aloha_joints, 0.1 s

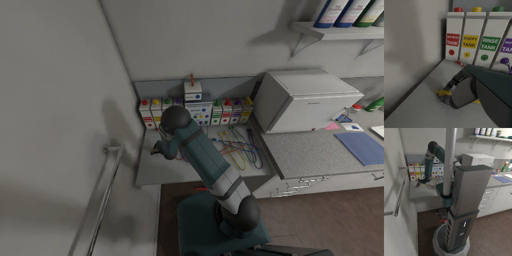R joints -33 54 115 -42 51, 524 344 868, 8 61 -79, 100 -9 3, 1, tips 12 37 124, 17 61 125, 7 45 63. Torso joints 712. Base. Head -10 49. Camera 16 160 1661, 64 -11 -76, -17 -99 0
[-0.576, 0.949, 2.009, -0.727, 0.887, 0.01, 0.012, 0.037, 0.124, 0.017, 0.061, 0.125, 0.007, 0.045, 0.063, 0.712, 0.000, 0.000, 0.000, -0.169, 0.861]

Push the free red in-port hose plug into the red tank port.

[-0.590, 0.952, 2.017, -0.736, 0.892, 0.00, 0.022, 0.065, 0.111, 0.021, 0.033, 0.112, 0.007, 0.045, 0.063, 0.712, 0.000, 0.000, 0.000, -0.171, 0.861]
